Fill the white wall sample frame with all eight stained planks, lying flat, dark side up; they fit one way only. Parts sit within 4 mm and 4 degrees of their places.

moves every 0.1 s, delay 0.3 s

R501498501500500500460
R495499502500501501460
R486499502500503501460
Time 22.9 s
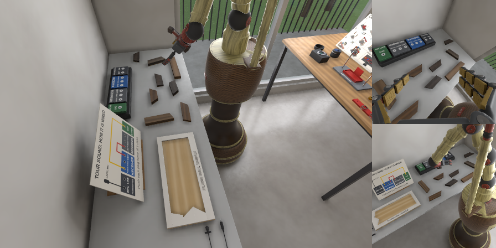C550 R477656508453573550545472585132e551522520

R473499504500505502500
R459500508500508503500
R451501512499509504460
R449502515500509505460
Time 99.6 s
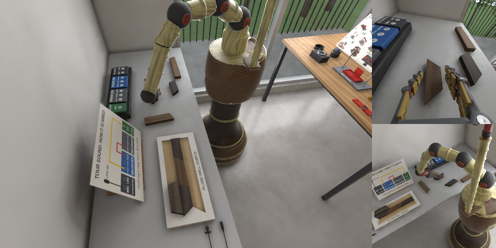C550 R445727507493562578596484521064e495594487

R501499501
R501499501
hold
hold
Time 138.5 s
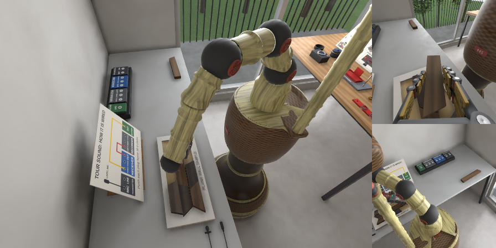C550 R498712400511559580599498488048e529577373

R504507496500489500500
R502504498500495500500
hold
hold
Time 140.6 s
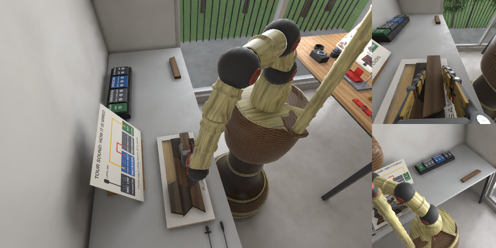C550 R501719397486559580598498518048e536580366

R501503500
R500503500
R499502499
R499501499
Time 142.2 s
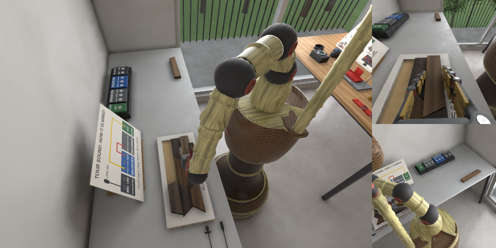C550 R501725396486559580598498518048e534586364

hold
R501498501
hold
hold
hold
R501499501500500500510
R501499501500500500508
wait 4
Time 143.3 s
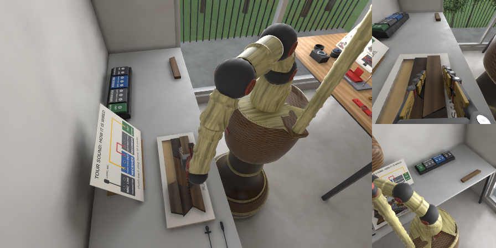C550 R501726396486559580598498518049e534586364

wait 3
R501498501
hold
hold
R501496502500500500508
R500489505
R499482511
R497476526
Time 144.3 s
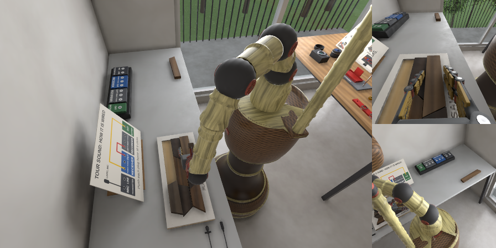C550 R501725396486559580598498518056e534585364

R496475542
R495479551
R495485553501500500500
R494490554
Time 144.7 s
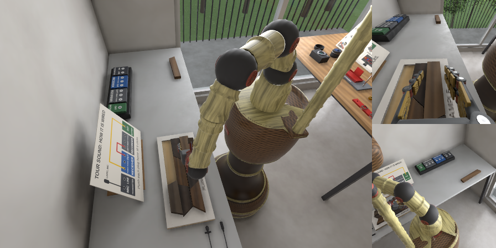C550 R500719401486559580598498519064e534579369

R494493554
R494494554501499500500
R495494555
R495495555
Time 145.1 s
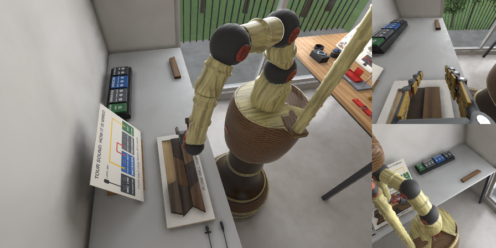C550 R497712427486559580598498518064e529570388

R494497555
R494498555502499501500
R494497555
R494498554
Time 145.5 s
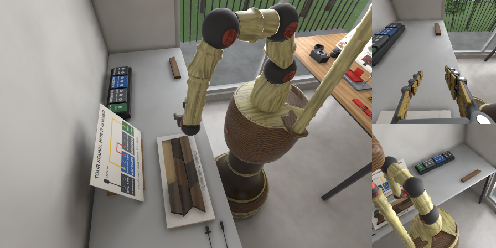C550 R495711447486559580598497519064e526568401

R494498554
R494499555
R494499555
R494499555
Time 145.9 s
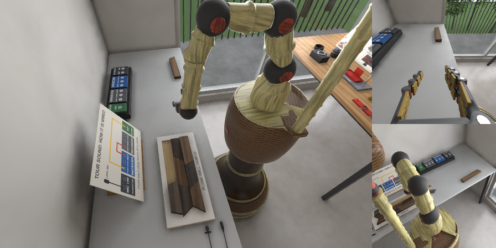C550 R492710471485558580598497520064e523568419

R494499554
R494500554501499501500
R493500554
R494500554501499500500
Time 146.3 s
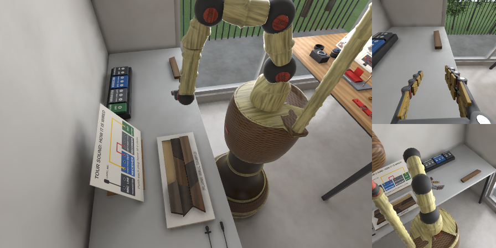C550 R490710495485557580598497520064e522569437

R494500554
R494500554
R493500554501500501500
R494500553
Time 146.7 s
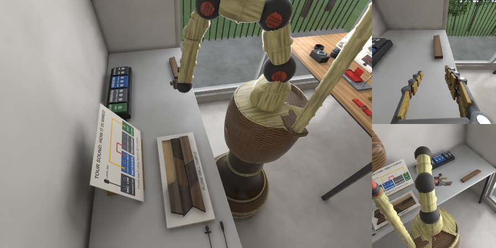C550 R486711522485557581598497521064e524572459

R494501553501499500500
R494501553
R494502553501499501500
R493502554
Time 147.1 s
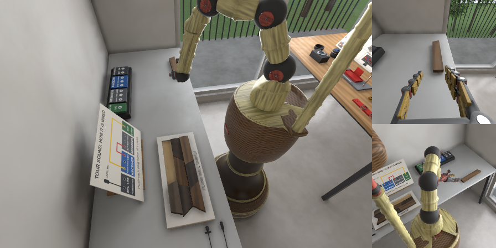C550 R484712543485557581598497521064e526575470

R494503553
R494505553501500500500
R495507550
R496510538
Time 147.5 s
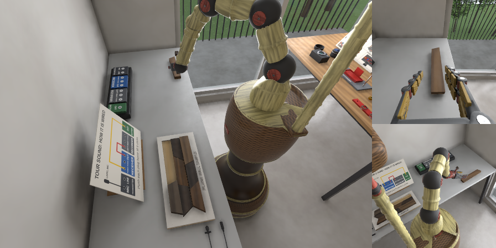C550 R481714570484556581598497522064e529583486

R497511525501499501500
R499507511
hold
hold
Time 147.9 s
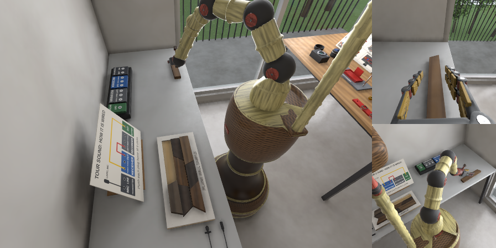C550 R479719589484556582598497521064e530592496

hold
hold
hold
R501498499
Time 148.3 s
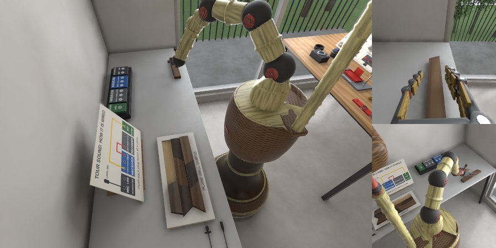C550 R478720591483555582598497522064e530593496

R501498498
hold
hold
R501499499
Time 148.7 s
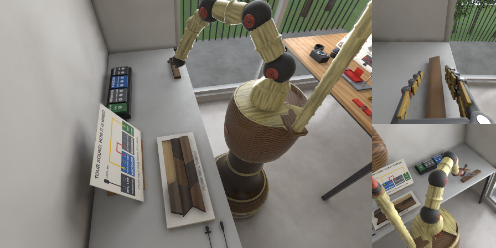C550 R478720591483555582597497522064e530593496

R503503497500501500500
R505508495
R504512495
R502512497
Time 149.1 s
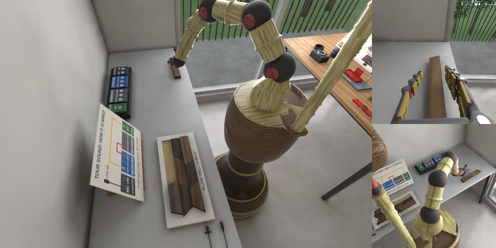C550 R479721590484555582598497521064e530593496

R501510499
R501508499
R502504499
R502501499500500500475
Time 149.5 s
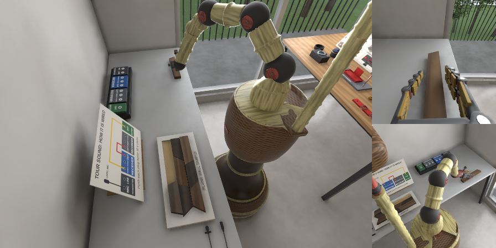C550 R479727589484555582598497521064e529598496

R501500499
hold
R501499499
hold
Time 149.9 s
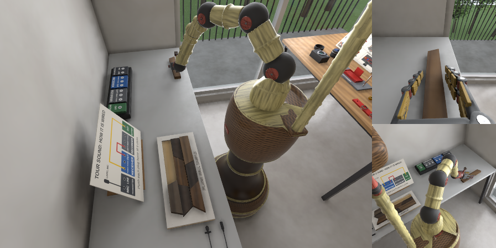C550 R479729589484555582598497521064e528600497

hold
hold
hold
hold
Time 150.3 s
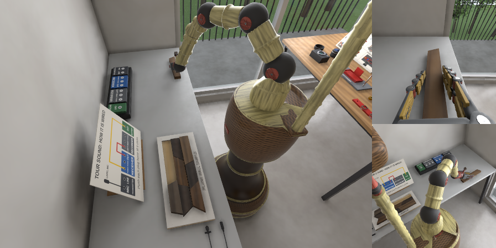C550 R479729589484555582598497521049e528600497

hold
hold
hold
hold
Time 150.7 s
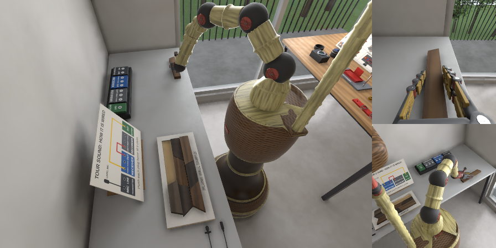C550 R479729589484555582598497521048e528600497

hold
R502497499
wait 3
R501487497500501500500
R501476493500503500500
R501467482501508500500
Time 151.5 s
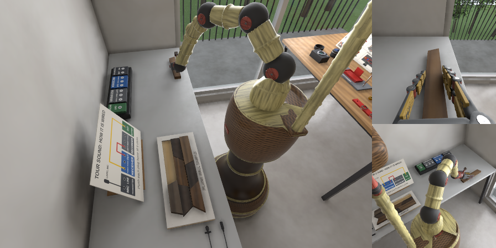C550 R480729589484555582598497521048e528600497

R501465470501514500500
R501470462500518500500
R500478460500519500500
R501485459500519500500
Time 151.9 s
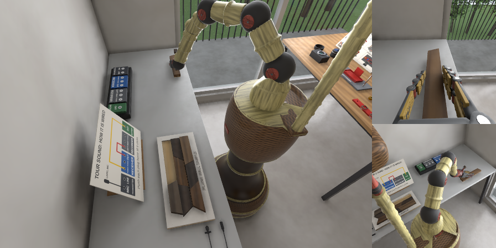C550 R480721586488555583599497516048e527592493

R502488459501519500500
R502490459501519499500
R502492458500519499500
R501493458500520500500
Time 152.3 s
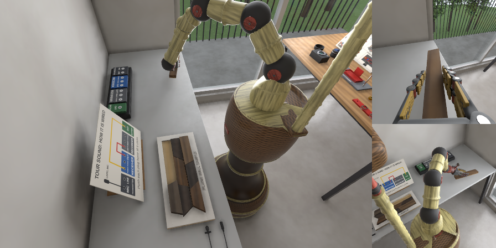C550 R480712569510555583599498489048e519585481

R502494458500520500500
R502495458500519500500
R501495458500519500500
R501496457500519500500
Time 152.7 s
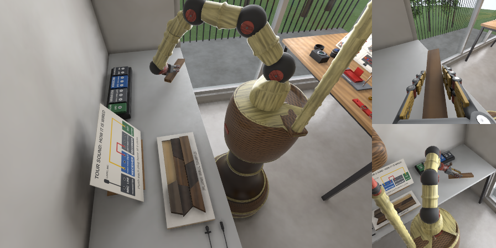C550 R480709549537555575591497458048e510586470

R502497457500519500500
R502497458500519500500
R502497458500519500500
R501497458500519500500
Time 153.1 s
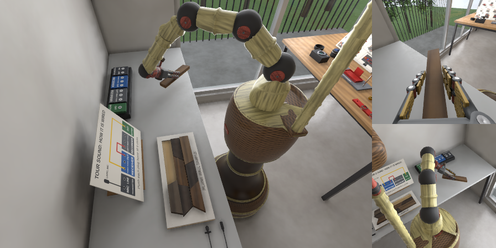C550 R480707530556555562576497435048e505590463

R501498458500519500500
R502498457500519500500
R501498458500519500500
R501498458500520500500
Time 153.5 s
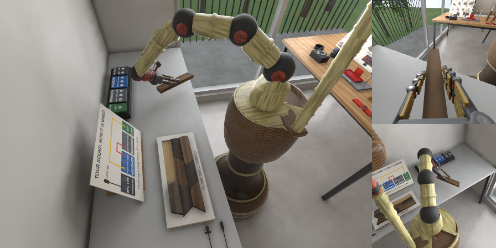C550 R480707515569555547557498418048e502593460

R501498457499520500500
R502499457499519500500
R502499457500519499500
R501499457500520499500
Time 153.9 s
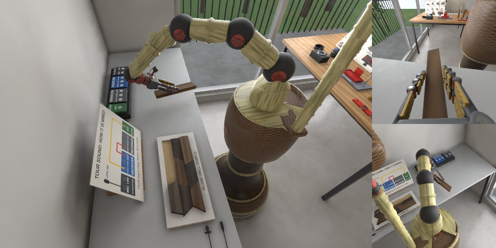C550 R480707497580555526532498405048e499597458

R500499458500520500500
R501499458500519500500
R501499457500519500500
R501499457499520500500
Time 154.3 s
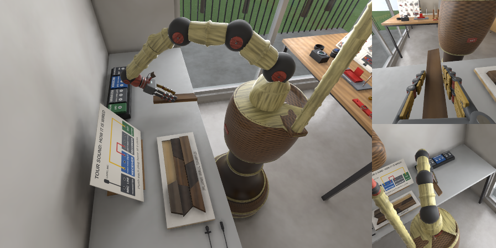C550 R480708476584554499501498400048e498599456

R500500457499520501500
R500500458500520500500
R500499457500519500500
R500500457500519500500
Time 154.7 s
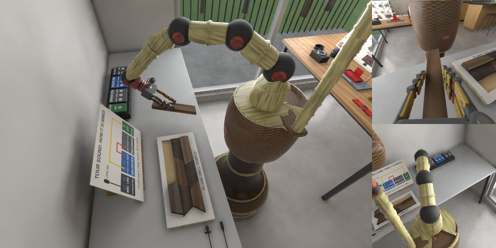C550 R479708460581554479477498403048e498598456

R500500457500520500500
R500500458499520500500
R499500459499519501500
R499501459500519500500
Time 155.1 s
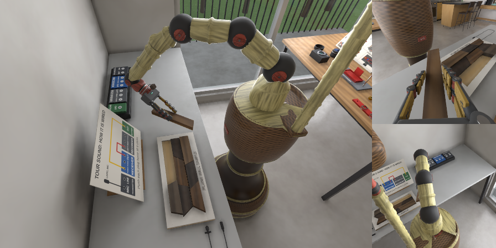C550 R479709439571555455447498415048e500593454

R499500458500520500500
R500501458500520500500
R500501458500519500500
R499502458500519500500
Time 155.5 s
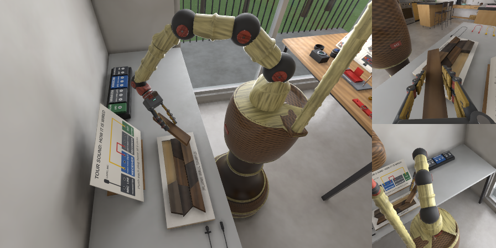C550 R478710421555555437426498433048e503588451

R499502458500519501500
R500504459500519501500
R500505461500519500500
R500507469500515500500
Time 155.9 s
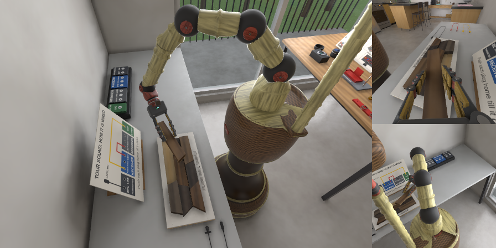C550 R477711405538555425412498453048e505584447

R500508479500511500500
R500505490
R501501498499502500500
hold
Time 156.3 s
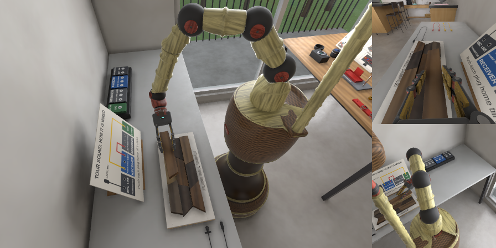C550 R477715388516555418402497479048e508581440

hold
R501498500
hold
R501500500
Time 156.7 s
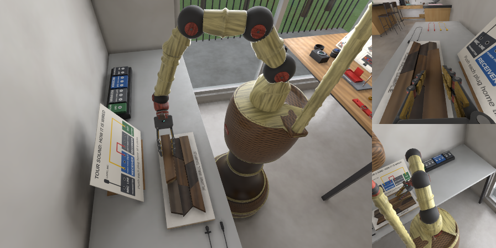C550 R477716386513555417402498483048e508582440

R501502500500500501500
R501503500
R501503500500500501500
R501504500
R501504500
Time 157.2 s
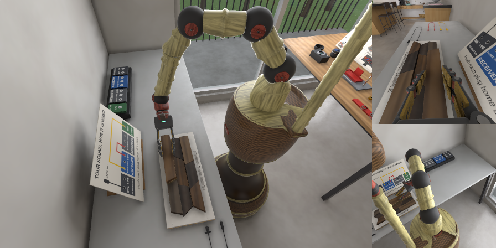C550 R477717386513555417402497482048e508583440

R501503500
R501503500
R501503499
R501503499
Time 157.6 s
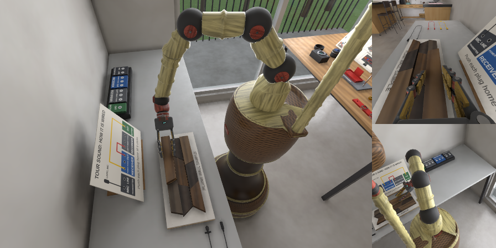C550 R477719386513555417402496482048e507584440

R502502500
R504502500
R504501500
R504501499
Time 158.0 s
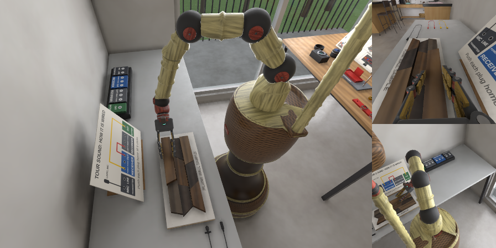C550 R477721386513555417402496482048e506586439

R503501499
R502502499
R502502499
R501501499
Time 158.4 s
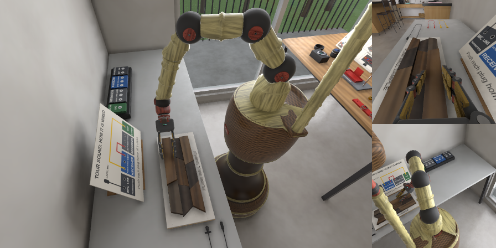C550 R478723386512555417402496483048e506587439

R501501500
R500502500
R500502500
R501501500
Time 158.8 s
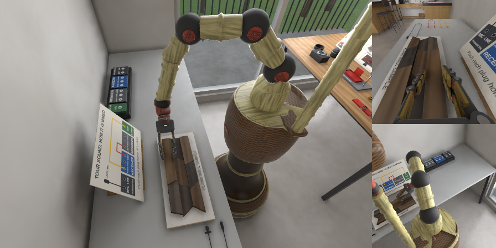C550 R478724386512555417402496483048e506588440

R501500501
hold
hold
R501498500
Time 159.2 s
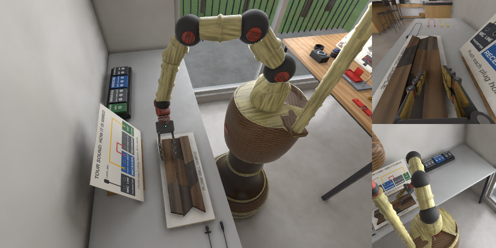C550 R477725386513555417402496482048e505589439

hold
hold
hold
R501499500500500500510
R501499501500500500508
R501500501
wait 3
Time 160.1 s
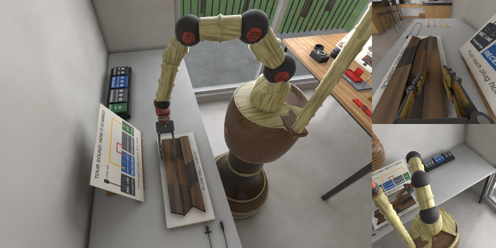C550 R477725386513555417402496483048e505590440

hold
hold
hold
hold
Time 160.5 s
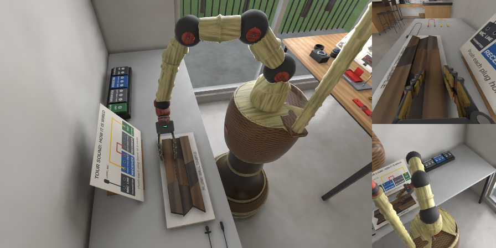C550 R477726386513555417402496482056e505590440

R501498500
hold
R501496500500500500508
R501490501
R500481503500500501534
R498468509
R496460517
R494461527
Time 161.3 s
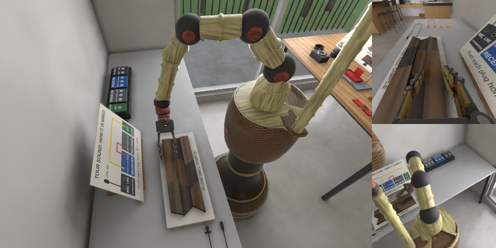C550 R477723386513555417402496483059e506588440

R493467534500499499500
R491472538
R490474540
R490475541
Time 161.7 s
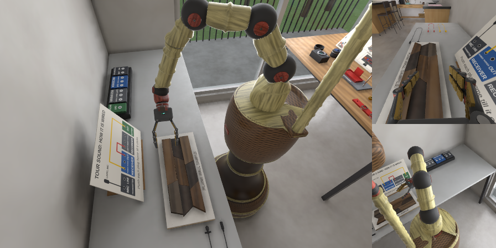C550 R475708395512555417402495483090e511576444

R492476539
R494478530
R496481519
R499488508
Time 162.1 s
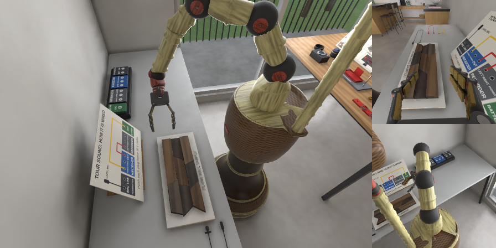C550 R471696415512555418402496483090e516569456

hold
hold
hold
hold
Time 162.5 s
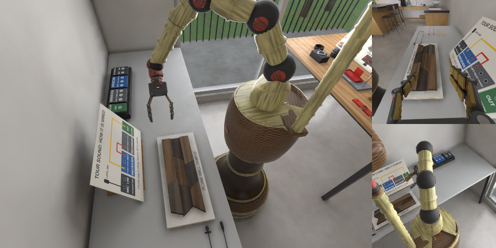C550 R469691420513555418402496482090e518567458

hold
R501498499
hold
hold
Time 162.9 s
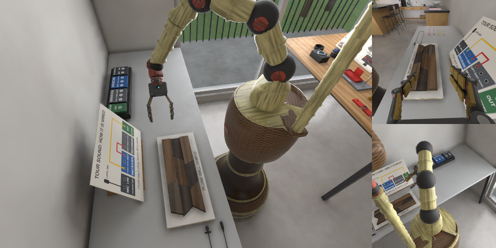C550 R469691420513555418402496482090e517567458

hold
hold
hold
hold
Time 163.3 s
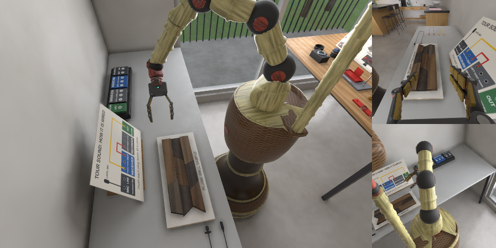C550 R469691420513555418402496482090e517567458

done
